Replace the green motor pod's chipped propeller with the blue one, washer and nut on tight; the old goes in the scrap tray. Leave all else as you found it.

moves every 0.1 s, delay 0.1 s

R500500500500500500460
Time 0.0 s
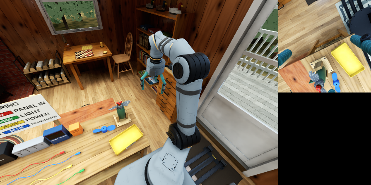C543 R526618388503600505565502424128e543546329

R493503501500511501460
R483507503500529502460
R476509505500540502500
R474510506501544502500
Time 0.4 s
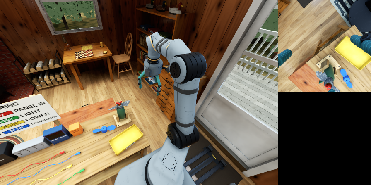C543 R522620389502600504548502412128e540546330

R474510506501545502460
R475509505501544502460
R474509506501544502460
R474510506501545502460
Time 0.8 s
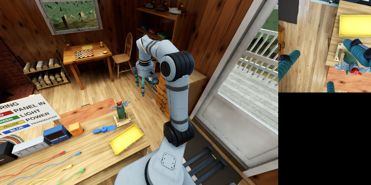C543 R510625392503600503474504404096e534548335

R474510505501545502462
R474510505501545502500
R474510505501545502500e486508511
R474510506501546502500
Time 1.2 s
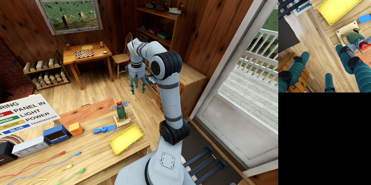C543 R498629394502600502418503443060e526549340

R475510506500545502500
R473510505500546502500
R473510505501546502500
R474509506501545502500
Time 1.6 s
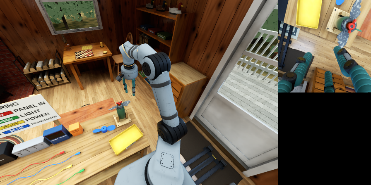C544 R487634396502600501400502509054e518553345

R475509506501545501500
R474510506500545501500
R474511506500545501500
R474510505501545501500
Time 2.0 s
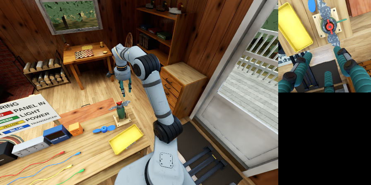C543 R475638399501600500429501570054e509557350

R476511505501545501500
R477513505500546501500
R480517505500546501500e486513509
R483522504501545500500e489513506
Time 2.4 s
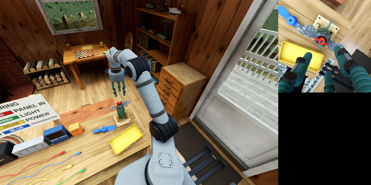C543 R466643401500600500482501598054e500561354

R488526503501543500500
R493529501500540501500
R496523500500529501500
R499510501501512501500
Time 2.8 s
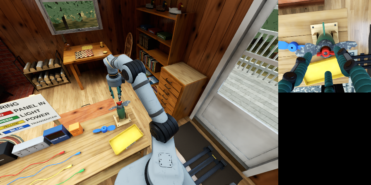C543 R460654402500600499546500589054e496567357

R500501500
hold
hold
R502506499
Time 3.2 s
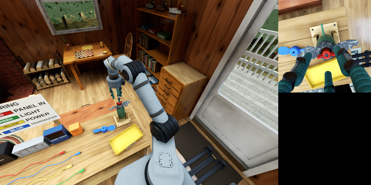C543 R460656402500600500555500583054e496567357

R505515497500501500500
R505520496
R503519497500501500500
R501518499
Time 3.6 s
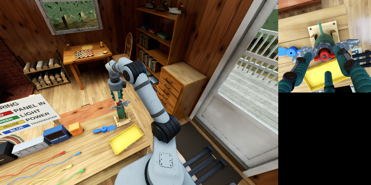C543 R462663401500600500556500583054e496568357

R500517500
R501512500
R501505500
hold
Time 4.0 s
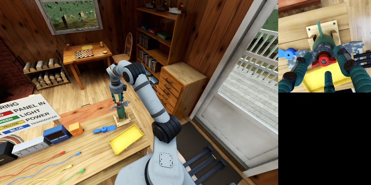C543 R462669400500600500556500583054e496571358

hold
R499500500500500500460
hold
hold
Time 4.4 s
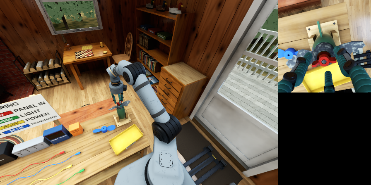C543 R462669400500600500556500583053e496571358

hold
hold
hold
hold
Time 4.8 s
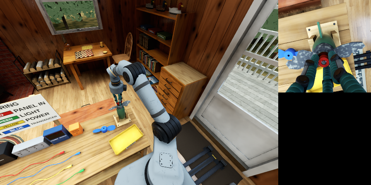C543 R462669401500600500556500583024e496571358

hold
R501500499499488500500
R501499499500475500500
R501499499500461500500
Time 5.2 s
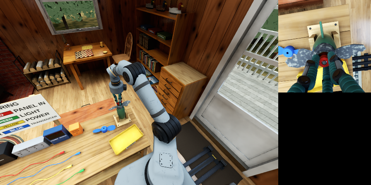C544 R462669401500600500546500589021e496571358

R501498500500450500500
R501498500500445500500
R501498500501445500500e502503500
R501498500501446500500
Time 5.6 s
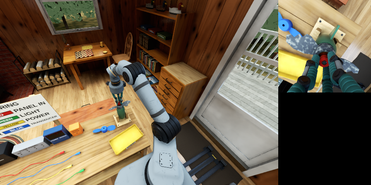C544 R462669401500600500474500596021e496571359

R501498500500446500500
R502498500501446500500
R502498500501445500500
R502498501500445500500
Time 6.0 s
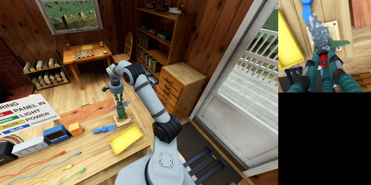C544 R462669400500600500411500546021e496571358

R502498501500445500500
R502498501501445500500
R502498501501446500500
R502498501500446500500
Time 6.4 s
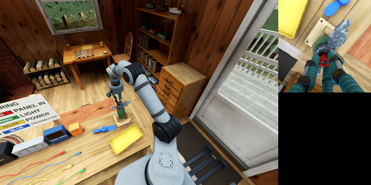C543 R462669400500600500406500465021e496571358

R501498502500445500500e503503500
R501498502501445500500
R501498502501445501500
R501498502500446500500
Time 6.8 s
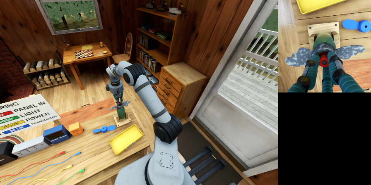C543 R462669400500600500463500407021e496572358

R501498502500446500500
R501498502501446500500
R500498502501445500500
R500498501500445500500
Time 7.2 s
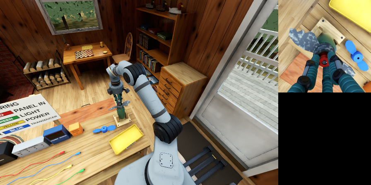C543 R462669400500600500543500410021e496572358

R500498501500445500500
R500498501500445501500
R500498501500450501500e503502500
R500498501500469500500
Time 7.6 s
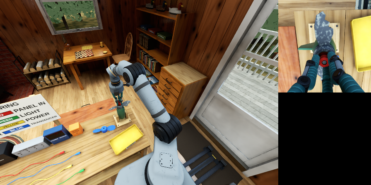C543 R462669401500600499596500470021e496572359

R500498501501489500500
hold
hold
R500499500500501500534
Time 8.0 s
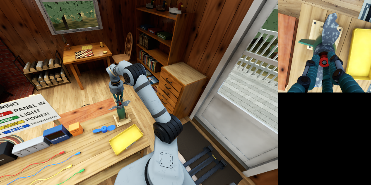C543 R462669401500600500599500489021e496572359

hold
R500500499
hold
hold
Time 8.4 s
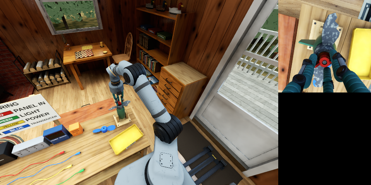C543 R462669401500600500599500488037e496572359

R500502499500502500500
R500502499500511500500
R500501499500523500500
R500500500500538500500
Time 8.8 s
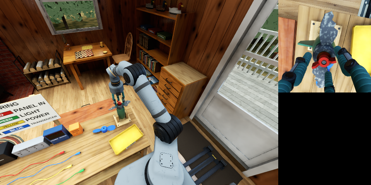C543 R462669400500600500597500476055e496572358

R500500500500550500500
R500500500500554500500
R500499500500554500500
R500499500500555500500e502502500
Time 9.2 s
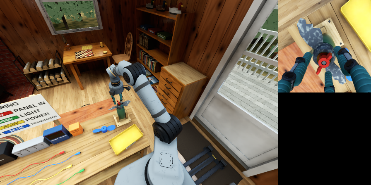C543 R462669400500600500564500423055e496571358

R500500500500555500500
R500500500500555500500
R500501500500555500500
R500500500500555500500
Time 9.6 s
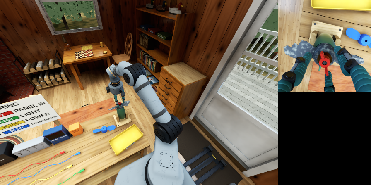C543 R462669400500600500475500403055e496572358

R500500500500554501500
R500500500500555501500
R500500500500555500500
R499500500500555500500e501502499
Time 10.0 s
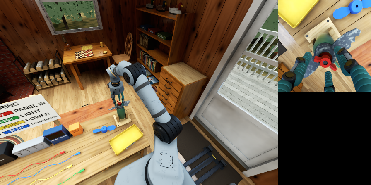C543 R462669400500600500417500445055e496572358

R500500500500555500500
R501499500500555500500
R500499500500555500500
R499500500500554500500
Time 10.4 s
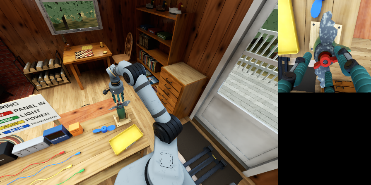C543 R462669400500600500406500535055e496572358

R500500500500555500500
R501500500500555500500
R500500500500555500500
R499500500500554500500e501502500
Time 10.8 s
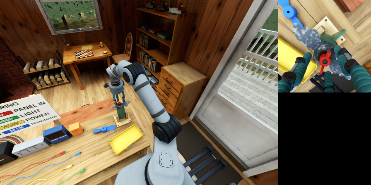C543 R462669400500600500463500593055e496571358

R499500500500555500500
R501500500500554500500
R501500500500550500500
R500500500500531500500
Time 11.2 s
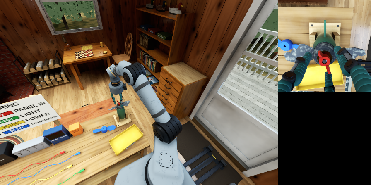C543 R462669400500600500535500594055e496572359

R500500500500512500500
R500500500
hold
R500500500500499500460
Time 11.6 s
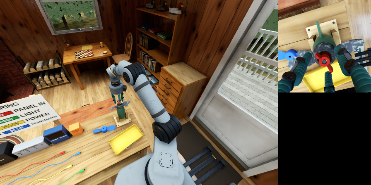C543 R462669400500600500560500580055e496571358

R500500500500498500460
R500500500500498500460
R500500500500497500500
R500500500500495500500
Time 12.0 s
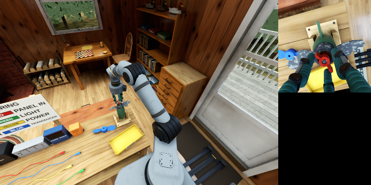C543 R462669400500600500558500581037e496571358

R500500500500488500500
R500500501500480500500
R500499501500466500500
R500499501501452500500
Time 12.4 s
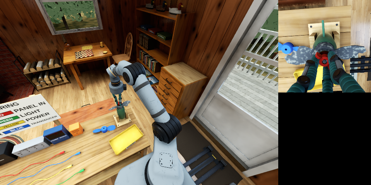C543 R462669400500600500543500590022e496571359

R500498500501446500491
R500498500500445500500
R500497500500445500500e502503500
R500497500500444500500
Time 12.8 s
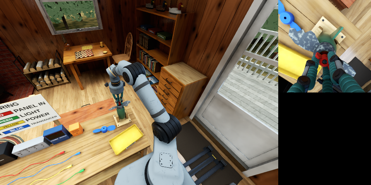C544 R462669400500600500468500595021e496571358

R500497500500445501500
R499497499500446501500
R499497499500445500500
R499497499500445500500
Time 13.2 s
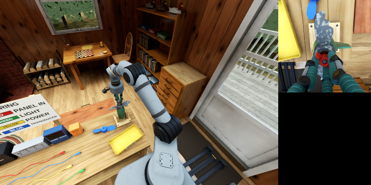C544 R462669400500600500405500530021e496572358

R500497499500445500500
R500497499500445500500
R500497498500445500500
R500497498500444500500
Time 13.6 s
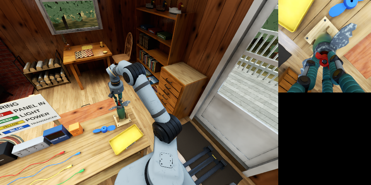C544 R462669400500600500409500458021e496571358

R500497498500445500500e502502499
R500497498500446500500
R501497498500445500500
R501497498500444500500
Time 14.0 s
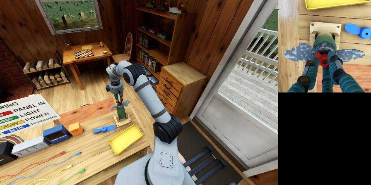C544 R462669400500600500480500402021e496572358

R501497498500444500500
R501497498500445500500
R501497499500445500500
R501497499500446500500
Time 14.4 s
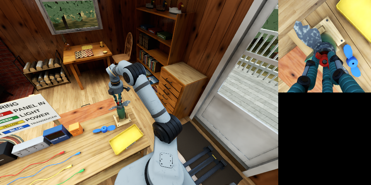C544 R462669400500600500552500415021e496571358

R502497499500445500500
R502497499500449500500
R502497499500468500500e504502499
hold
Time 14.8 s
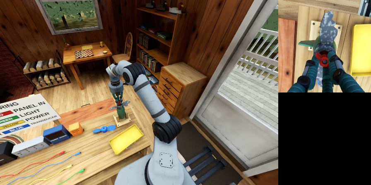C544 R462669400500600500598500478021e496571358

R501497500
hold
hold
R501498500500500500534
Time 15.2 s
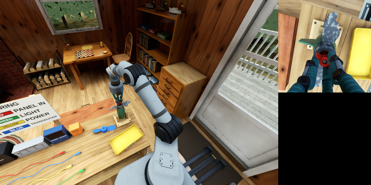C544 R462669400500600500599500488021e497572358

hold
R501499500
R501502499500501500500
hold
